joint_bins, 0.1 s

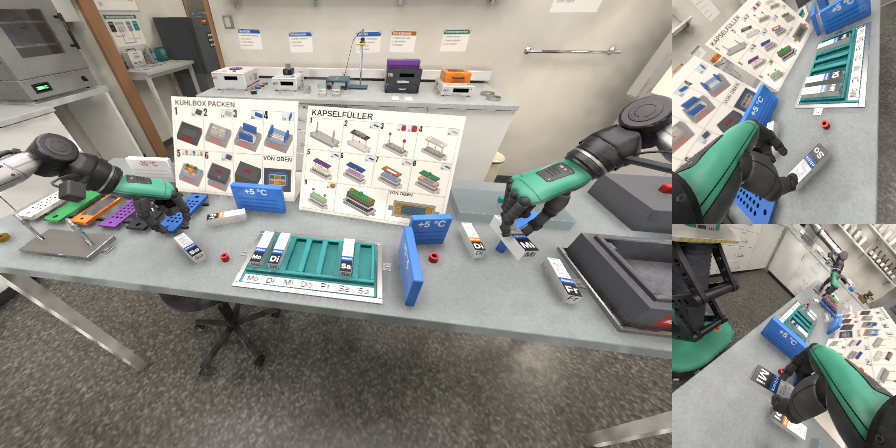R joints 70 61 -51 79 111 -97 -75, 487 -325 1024, -1 -1 -100, -6 100 0, 10, tips 15 29 124, 16 64 125, 7 44 65, -10 41 57, -21 41 52. L joints 82 72 -79 77 116 -64 -54, 532 407 971, -1 -1 -100, -64 77 0, 17, tips 15 -24 124, 15 -69 125, 7 -43 74, -10 -40 66, -22 -39 59. Torso joints 279. Base. Head 3 36. Camera 126 4 1342, 75 4 -66, 5 -100 0

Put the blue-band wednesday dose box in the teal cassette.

133 123 121 135 127 135 140 0 128 128 128 128 128 128 128 129 127 127 129 127 128 129 127 128 128 128 128 128 128 128 47 128 128 128 128 128 128 128 128 128 128 128 128 128 128 128 129 128 128 128 128 128
